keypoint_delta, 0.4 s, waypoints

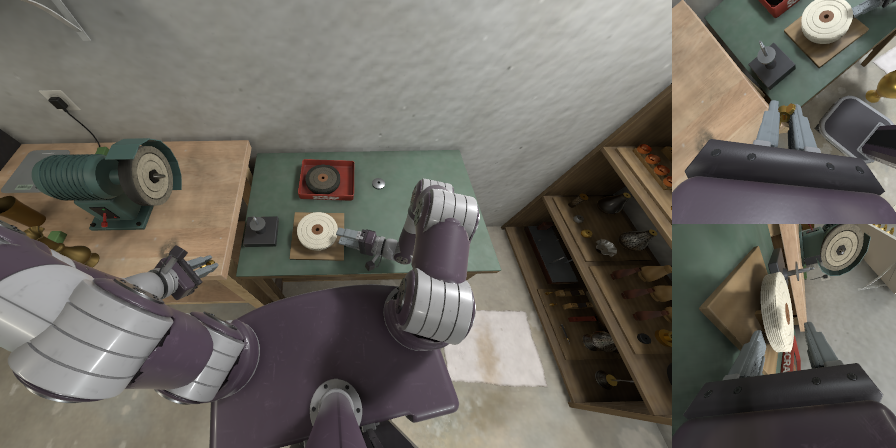R 20 824 405, -93 16 34, -14 -99 6, 56. L -350 668 243, 30 75 59, 67 28 -69, 18. Base. Camera 1688, 0 87 48, 100 0 0

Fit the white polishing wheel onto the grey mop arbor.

R470508509499496504502496503 L499500500489496511512505487 B500500500
